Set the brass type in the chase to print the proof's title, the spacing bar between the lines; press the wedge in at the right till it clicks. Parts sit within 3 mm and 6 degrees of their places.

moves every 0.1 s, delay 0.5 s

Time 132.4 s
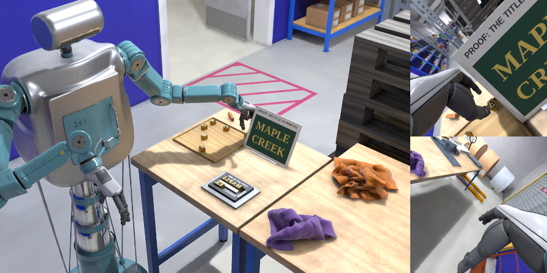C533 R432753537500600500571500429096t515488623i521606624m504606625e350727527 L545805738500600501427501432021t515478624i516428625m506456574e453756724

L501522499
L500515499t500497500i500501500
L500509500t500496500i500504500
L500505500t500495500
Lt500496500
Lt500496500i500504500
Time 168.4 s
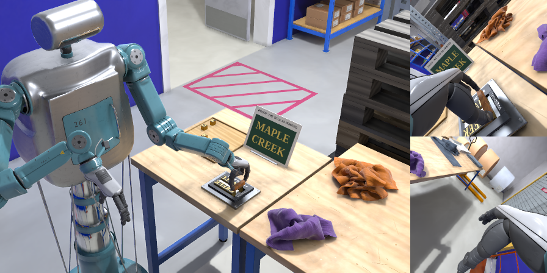C533 R433753537500600500571500429096t515488623i521606624m504606625e350727527 L531806635500600500430500429037t515489624i515419625m506455563e458766665

L500511500e501500503
L500510500
L500508500
L500507500
L500506500
L500505500
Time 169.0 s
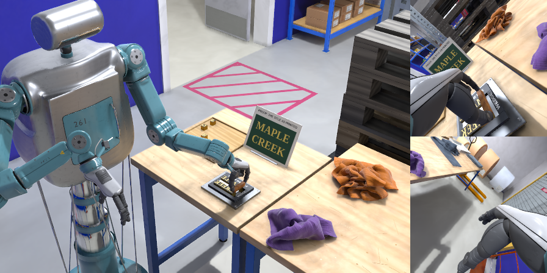C533 R432753537500600500571500429096t515488623i521606624m504606625e350727527 L531808635500600500430500429037t515489624i515419625m506455563e458766666

L500503500
hold
hold
L500500501501501500500t500490499i501509499
Lt500497500i500503500
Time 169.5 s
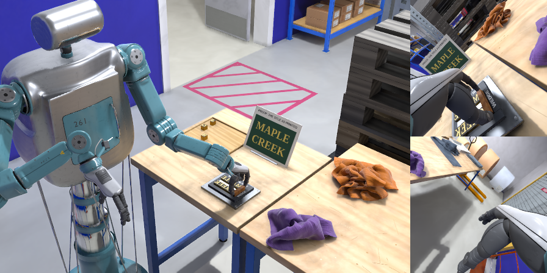C533 R432753537500600500571500429096t515488623i521606624m504606625e350726527 L531812634500600500430500429037t515489624i515419625m506455563e458766666

L500500500500500500500t500501500i500499500
L500500500t500501500i500499500
Lt500502500i500498500
Lt500502500i500498500
Lt500505500i500495500m500500502
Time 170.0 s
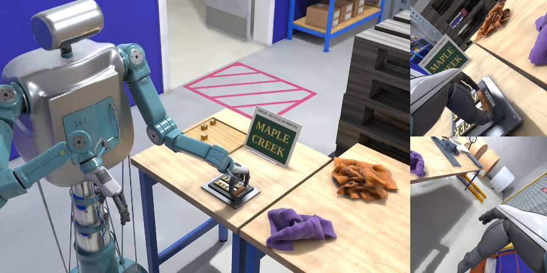C533 R432753537500600500571500429096t515488623i521606624m504606625e350726527 L531813635500600501429501429038t516490624i515418625m506455563e458766666

Lt500504500m500501506
hold
Lm500500506
L500499500t499500500m500500506
L500494500
L499488499
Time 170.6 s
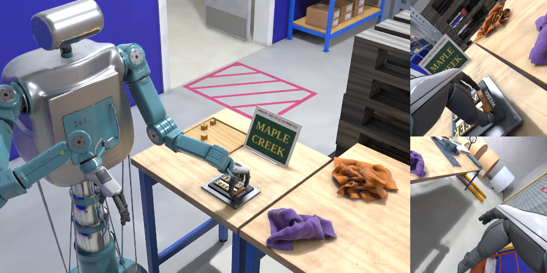C533 R432753537500600500571500429096t515488623i521606624m504606625e350726527 L531813635500600501429500429045t516494624i515413625m506456565e458766666

L491482497498500502500
L482479493496500504500m500500501
L476480488495500505500
L474484483495500505500
L478490482496500505500
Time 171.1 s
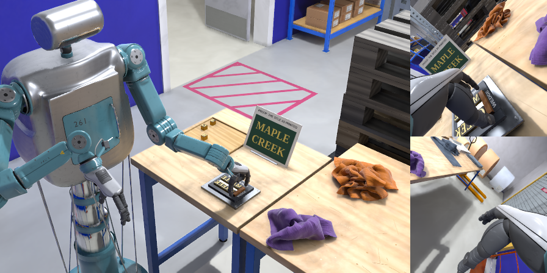C533 R432753537500600500571500429096t515488623i521606624m504606625e350726527 L531810635500600501429500429046t515495624i515412625m506456573e458766666

L483495484497500504500
L491498490498500502500
hold
hold
hold
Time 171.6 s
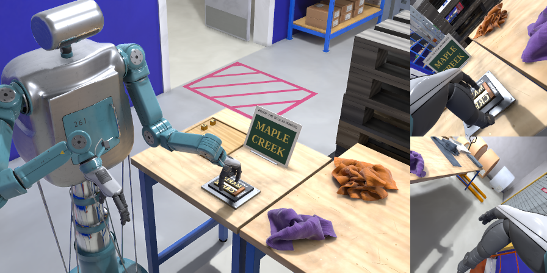C533 R432753537500600500571500429096t515488623i521606624m504606625e350726527 L519801628492599492430489430046t515495624i515412625m506456574e453767663

Lt505497501i500497500m500500501
L500500500t527483500i502485497m499501515
Lt550459489i506465488m498471545
Lt552436470i508455478m497419544
Lt525425455i509465480m499398515
Lt494437459i506482486m500421487
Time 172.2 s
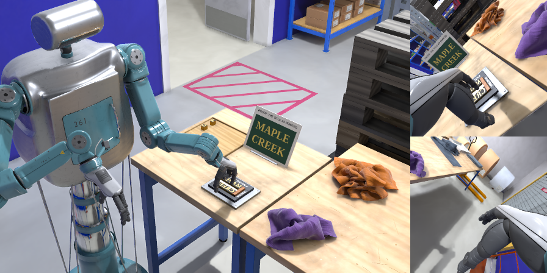C533 R432753537500600500571500429096t515488623i521606624m504606625e350726527 L517801625490599491430487430046t516494624i515411625m506456574e452767661

Lt483462474i504492492m501464481
Lt488486491i502497497m501491494
Lt496502505i502505505m500524514
Lt492511513i502516514m500580513
Lt483517517i502522516m501604473
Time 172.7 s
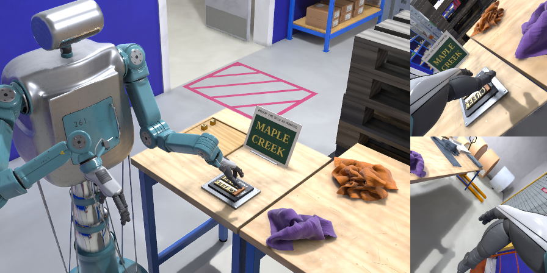C533 R432753537500600500571500429096t515488623i521606624m504606625e350726527 L517801625490599491430487430036t572413584i525363604m504362615e452767661

Lt475519513i501523514m501579445
Lt481513507m501532448
Lt490504500
Lt497503501i500504502m500501493
Lm500499494
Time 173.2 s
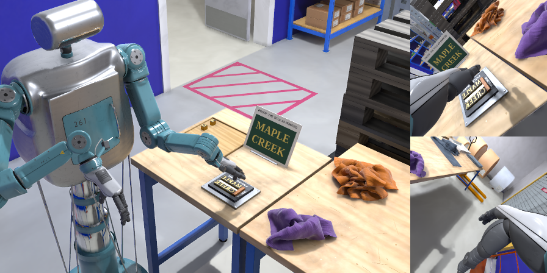C533 R432753537500600500571500429096t515488623i521606624m504606625e350726527 L517801625490599491430487430000t552408588i528374613m504429620e452767661

L500506500t500503501
L500517500t499502500
L500521500t499501500
L500517500
L500512500
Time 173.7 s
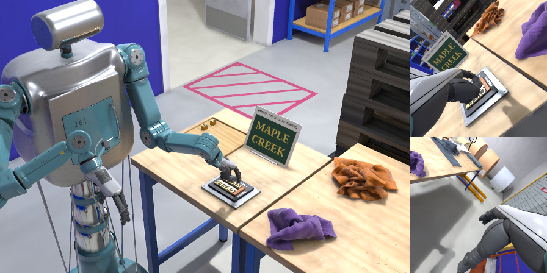C533 R432753537500600500571500429096t515488623i521606624m504606625e350726527 L517801625490599491430487430000t533420594i529390621m505461567e452767661

L499510500
L498509499
L497508499
L496509499
L496511500
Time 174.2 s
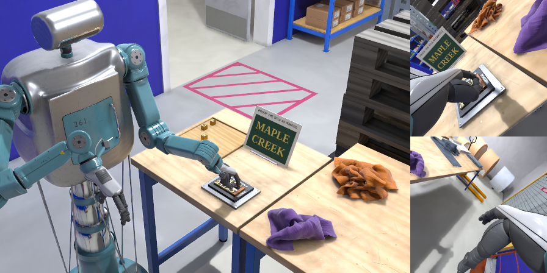C533 R432753537500600500571500429096t515488623i521606624m504606625e350726527 L517809625490599491430487430000t533422594i529390621m505460564e450768662

L496512500e500502504
L496513500
L496514501
L496515501
L497515501i499509504
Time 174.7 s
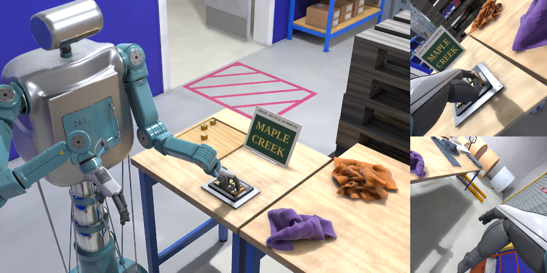C533 R432753537500600500571500429096t515488623i521606624m504606625e350726527 L516811624493599491430489430000t533422594i529387620m505460564e449768662

L498515502i499511505
L498514503i498513506
hold
Li498513505
Li498515506
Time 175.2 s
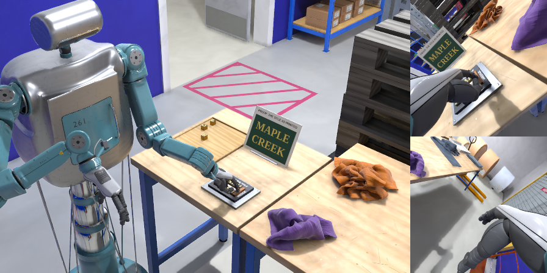C533 R432753537500600500571500429096t515488623i521606624m504606625e350727527 L515813624496600493429492430000t533422594i530383618m505460564e448769663

L498514502i498516506e511499511
Li498517506e522498520
Li498518506e527496523
Li498519506e527494522
Li497520506e527492521
Li497520506e527490519
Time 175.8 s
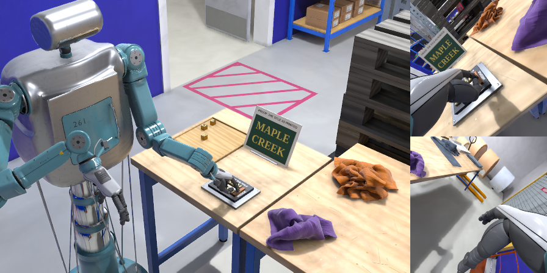C533 R432753537500600500571500429096t515488623i521606624m504606625e350727527 L515813624497600493429493430000t533422594i530384619m505460564e450769664

Le526488517
Li498521506e525487516
L496514501i498522506e525486514
Le524484512
Li497523506e523483511
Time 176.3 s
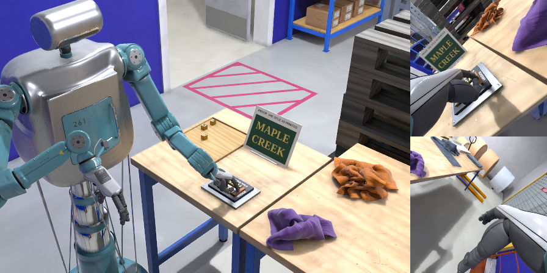C533 R432753537500600500571500429096t515488623i521606624m504606625e350727527 L515813624498600494429494429000t533422594i529385619m505460564e464765674

Li497524506e522482509
Le521481507
Li496525506e520480506
Le519480504
Li496526506e518480503
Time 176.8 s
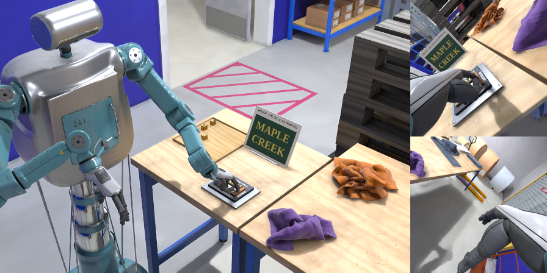C533 R432753537500600500571500429096t515488623i521606624m504606625e350727527 L515812624498600494430494429000t533422594i530387620m505460564e478756679

Le517480501
Li497527506e515479500
Le514479498
Li497528506e513479497
Le512479496
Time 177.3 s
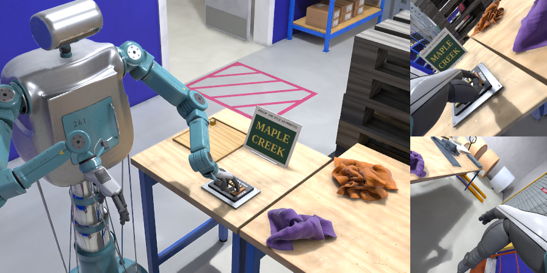C533 R432753537500600500571500429096t515488623i521606624m504606625e350727527 L516812624498600494430494429000t533422594i529387620m505460564e489745679

Li496529506e510479495
Le509479493
Li496530506e508480492
L495512500e506484496
L497506501i497530506e504491504
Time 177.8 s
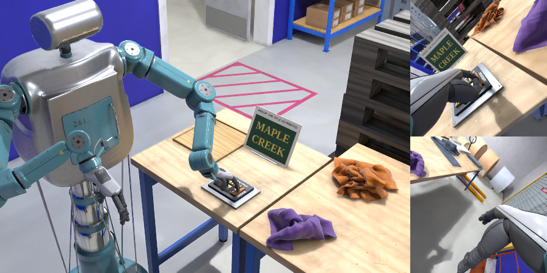C533 R432753537500600500571500429096t515488623i521606624m504606625e350727527 L516812624498600494430494429000t533422594i529388620m505460564e497733675

L499501502e504493510
L500496501
L499486500i497524503
L497472500498500503500i498516501
L492459501501500500500i501489499
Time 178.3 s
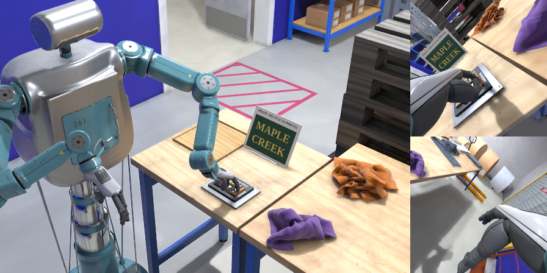C533 R432753537500600500571500429096t515488623i521606624m504606625e350727527 L516812625497600494430494429000t533422594i529391622m505460564e501723670

L485453502503500498500i502481497e506477505
L480452502504500497500
L479452502505500496500i501488497
L480457502505500496500i501490497
L483465502504500497500
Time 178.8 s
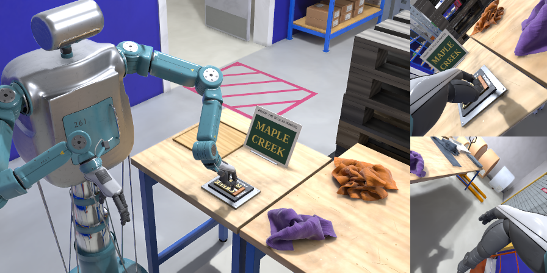C533 R432753537500600500571500429096t515488623i521606624m504606625e350727527 L515800625493599492430489430000t533423596i526415626m505460564e503717675

L489478501
L496490500
L499498500501500500500
hold
hold
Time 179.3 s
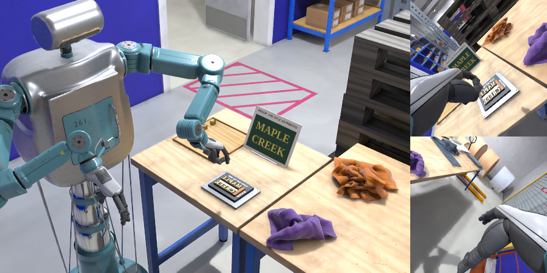C533 R432753537500600500571500429096t515488623i521606624m504606625e350726527 L505777627500600499429499429000t533422595i528392622m505460564e505707675

hold
hold
Lt500502503m500500501
Lt499517517i498501501m500501515
Lt493550531i495502502m500487543
Lt488577527i494504503m499453558
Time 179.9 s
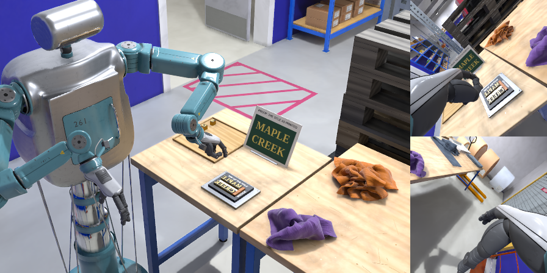C533 R432753537500600500571500429096t515488623i521606624m504606625e350726527 L504774627500600500429500429000t533422595i528391621m505460564e505707674

Lt486573512i495503502m499442545
Lt488548499m499451520
Lm499474502
Lm500485499
Lt499503499
Lm500495500
hold
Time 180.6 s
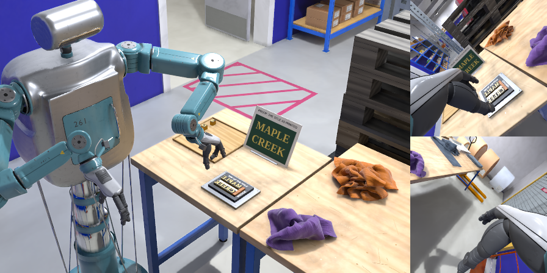C533 R432753537500600500571500429096t515488623i521606624m504606625e350726527 L504774627500600500429500429080t520499627i522393624m505415625e505707674

hold
hold
hold
hold
hold
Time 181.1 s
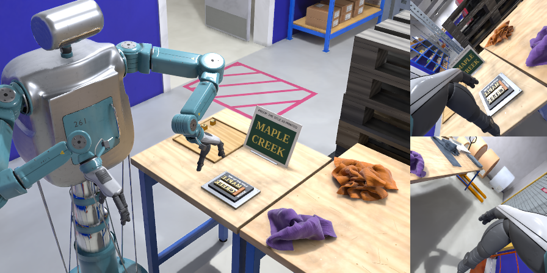C533 R432753537500600500571500429096t515488623i521606624m504606625e350726527 L504774627500600500429500429096t516512623i521394624m504394625e505707674

hold
hold
hold
hold
hold
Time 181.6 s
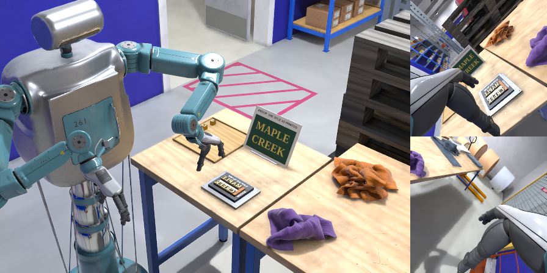C533 R432753537500600500571500429096t515488623i521606624m504606625e350726527 L504774627500600500429500429096t516512623i521394624m504393625e505707674

hold
hold
hold
hold
hold
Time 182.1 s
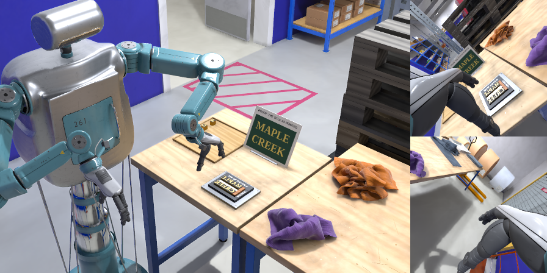C533 R432753537500600500571500429096t515488623i521606624m504606625e350726527 L504774627500600500429500429096t516512623i521394624m504393625e505707674

done
